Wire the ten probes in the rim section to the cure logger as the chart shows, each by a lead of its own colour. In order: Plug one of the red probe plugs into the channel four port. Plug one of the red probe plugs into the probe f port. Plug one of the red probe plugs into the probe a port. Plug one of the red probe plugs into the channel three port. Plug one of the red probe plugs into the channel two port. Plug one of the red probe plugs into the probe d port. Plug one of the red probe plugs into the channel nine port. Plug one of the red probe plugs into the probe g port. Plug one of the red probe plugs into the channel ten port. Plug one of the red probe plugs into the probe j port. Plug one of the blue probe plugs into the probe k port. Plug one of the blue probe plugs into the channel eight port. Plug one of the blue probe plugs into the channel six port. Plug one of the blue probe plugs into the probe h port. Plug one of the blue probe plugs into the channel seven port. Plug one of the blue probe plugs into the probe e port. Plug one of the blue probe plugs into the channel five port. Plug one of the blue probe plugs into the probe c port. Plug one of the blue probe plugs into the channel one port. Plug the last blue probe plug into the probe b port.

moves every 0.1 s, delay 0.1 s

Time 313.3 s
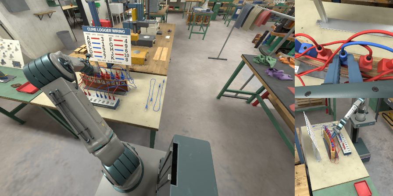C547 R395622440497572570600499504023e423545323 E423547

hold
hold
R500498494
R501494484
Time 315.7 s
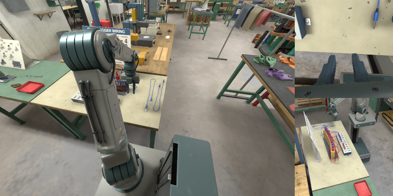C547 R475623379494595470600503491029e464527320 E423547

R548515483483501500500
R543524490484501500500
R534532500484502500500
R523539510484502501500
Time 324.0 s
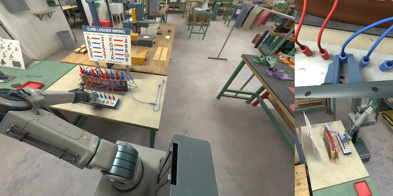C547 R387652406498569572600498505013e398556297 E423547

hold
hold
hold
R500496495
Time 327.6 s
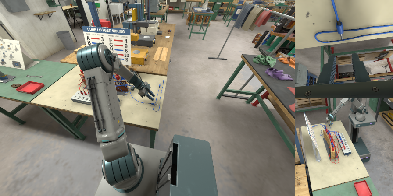C547 R510650393568572487521498598029e451546342 E423547

R500509500499498499500
hold
hold
hold
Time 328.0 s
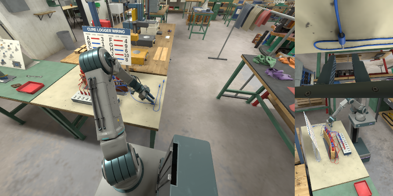C547 R510654393569571487518500598029e450548344 E423547

R499507500
R498514499500501500500
R498517499
R499516499
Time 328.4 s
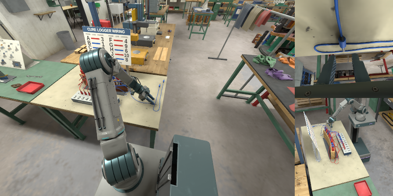C547 R509658393569571487519500598029e449551346 E423547

R500514499
R500511500
R500506500
hold
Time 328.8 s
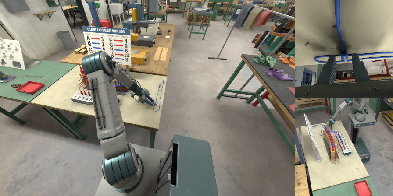C547 R509663393569571487519500598029e448554348 E423547

hold
R500500500500500500472
hold
hold
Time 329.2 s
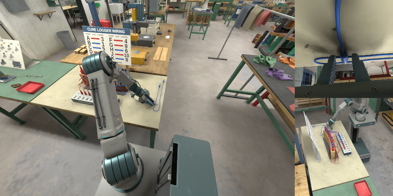C547 R509663393569571487519500598013e448554348 E423547

hold
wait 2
R500488500501501501500
R500475500502502502500
R500462500505504504500
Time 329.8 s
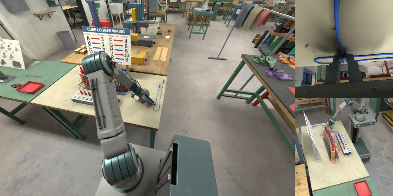C547 R509660393569572487520499598013e450550345 E423547

R500454500507507507500
R498449501509508508500
R495448501511509509500
R484451504511509509500
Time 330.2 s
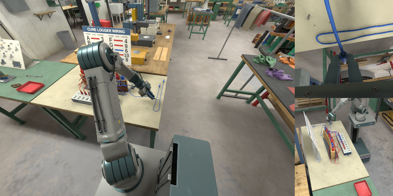C547 R508641393560579489530490595013e457536332 E423547

R473455508511509510500
R461466511511509510500
R453476513511510510500
R447484515511510510500
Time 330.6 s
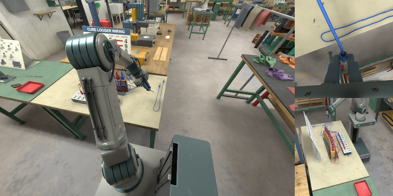C547 R495624396547588496544480587013e459529322 E423547

R446487516511510510500
R446488515512509510500
R446489515512509510500
R445489515512509511500
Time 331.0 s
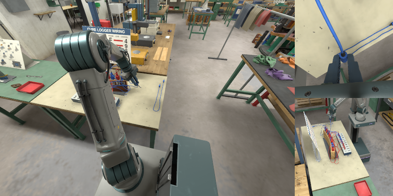C547 R473618402534594506559474576013e455528318 E423547

R445489516511510511500
R446488515511510510500
R446489515512509510500
R445489515512509510500
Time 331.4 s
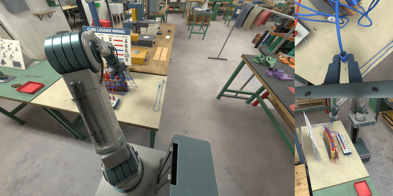C547 R450613409521596518573472562013e451528316 E423547

R445488515512509510500
R445488516512509510500
R446489515512509511500
R446489515512509511500
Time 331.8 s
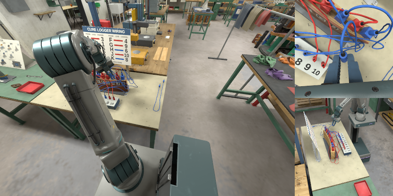C547 R426608416511594533585474546013e444529316 E423547

R446488516511509510500
R446488516511509510500
R447489515512509510500
R447488515512509510500
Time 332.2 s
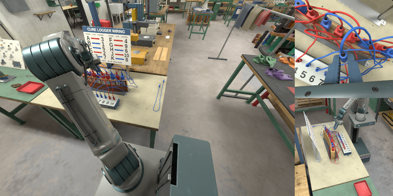C547 R403604422503588547593481530013e435533316 E423547

R447489516512509510500
R447494519512509510500
R451500522512509510500
R463511526511508509500
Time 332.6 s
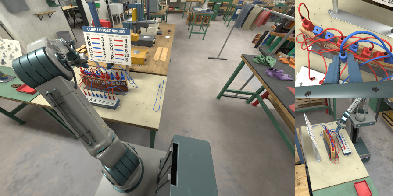C547 R381600429498579561599491514013e422542318 E423547

R477522529509507508500
R491525525507505505500
R500521518504503503500
R502511508
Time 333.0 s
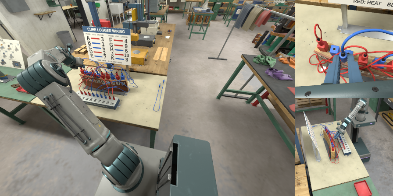C547 R372609440497571570600499505013e414552322 E423547

R503504503
hold
hold
hold
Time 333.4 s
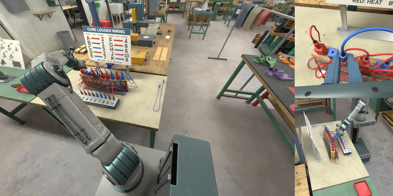C547 R373610441497571571600500504013e414552323 E423547

hold
R500500500
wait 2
R500505502
R501509505
R502508509
R503504511
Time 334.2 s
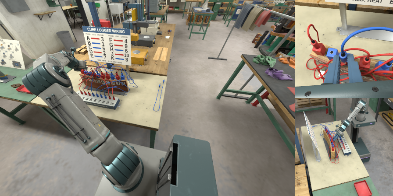C547 R373613443497571571600500504013e414554325 E423547

R504502509
R503501506
R502500503
hold
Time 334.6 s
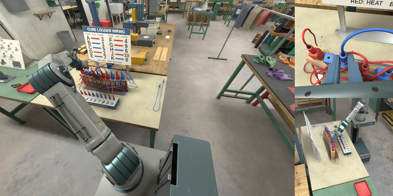C547 R374614446497571571600500504013e414555328 E423547

R500502500
R500505500
R500509500
R500512500
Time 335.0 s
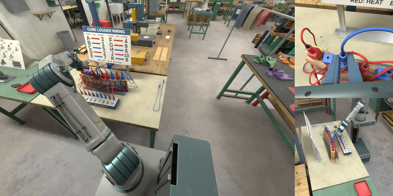C547 R374616446497571571600500504013e414556328 E423547

R500510501
R500505500
hold
hold
R500509500
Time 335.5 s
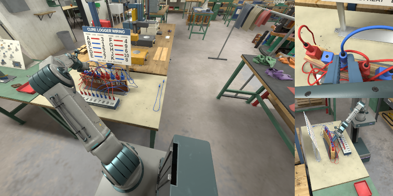C547 R374617447497570571600500504013e413556328 E423547

R500513500499500500510
R500512501499500500507
R500505501
R500497500
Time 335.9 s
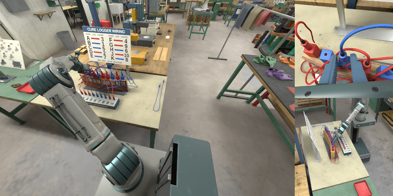C547 R374620447497570571600500504020e413558328 E423547

R500494499
hold
hold
hold
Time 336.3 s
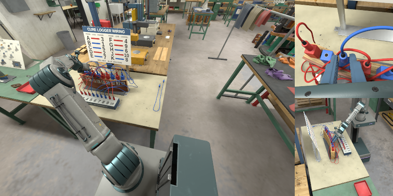C547 R374619446497570571600500504020e413557328 E423547

R500500500500500500481
hold
hold
hold
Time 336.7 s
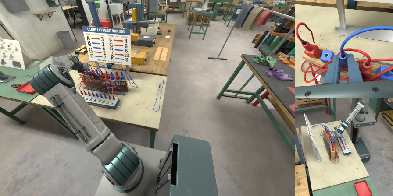C547 R374619446497570571600500504013e413557328 E423547

R500503500
R500508500
R500513500
R500517500
R500518500
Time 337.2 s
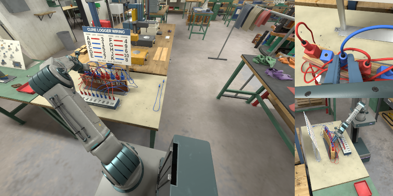C547 R374620447496569572600501505013e412557328 E423547

hold
R500510500
R500501500
R500498500
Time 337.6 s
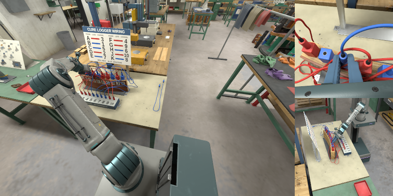C547 R374622446497570571600500504013e412558328 E423547

hold
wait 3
R500497500
hold
hold
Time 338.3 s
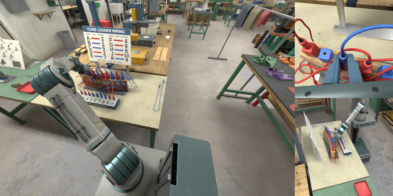C547 R374622446497571570600500504013e413558328 E423547

R499498500500500500510
R499498500500500500508
R500499499
R500500499
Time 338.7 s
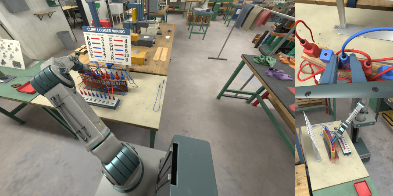C547 R374621447497571570600500504021e413558328 E423547

R500499500
hold
hold
R500501500500500500480
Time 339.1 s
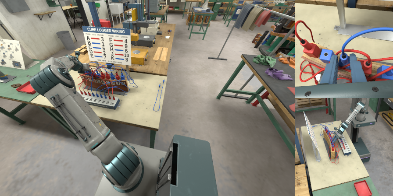C547 R374620447497571570600500504021e413558328 E423547

hold
hold
R500500500
R500501500
R500507500
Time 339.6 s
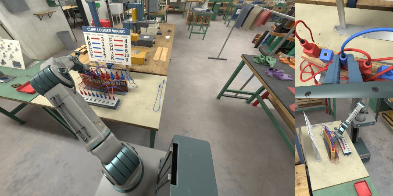C547 R374620447497571571600500504013e413558328 E423547

R500514500
R500515500
hold
hold
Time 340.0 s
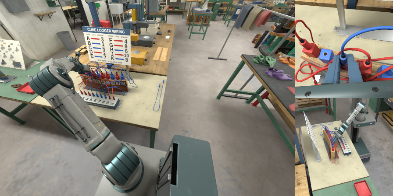C547 R374621447496569572600500504013e412558328 E423547

R500512500
R500506500
R500501500
R500499500
hold
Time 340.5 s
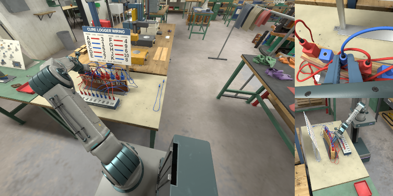C547 R374621446497570571600500504013e412558328 E423547

hold
R500499500500500500510
hold
hold
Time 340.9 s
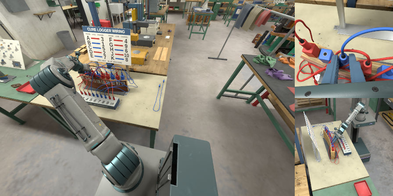C547 R374621447497571571600500504023e413558328 E423547

hold
R500498494500500501500
R500494483
R502488472501503503500e502478475
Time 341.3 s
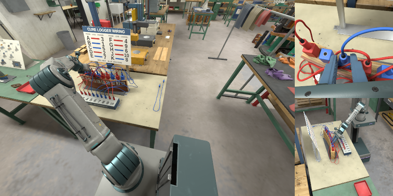C547 R374620445496571571600501504023e413555325 E423547

R504484463501508507500
R508484462500512510500
R515485465500514512500
R523489472501514513500
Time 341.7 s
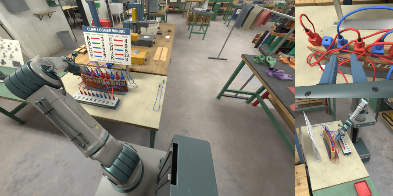C547 R377614430497570572599512492023e414544310 E423547

R530491478501515513500
R534494485501515513500
R536497491501515512500
R538499495501514512500
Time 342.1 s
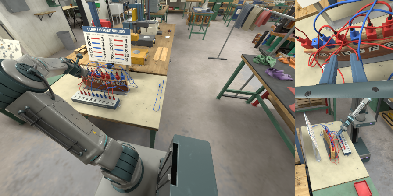C547 R390611422499568573591531472023e417538301 E423547

R539500496501514513500
R540499497501515513500
R540499497501515513500
R538500497501515513500
